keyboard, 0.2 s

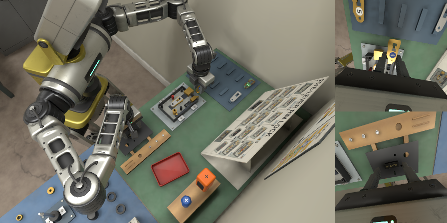R -197 845 369, 0 100 0, -74 0 -67, 61. L 85 833 556, 0 100 0, 63 0 -78, 26. Base. Camera 896, -5 88 47, 100 6 0

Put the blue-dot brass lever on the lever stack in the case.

L> a50 r1 s19 x5
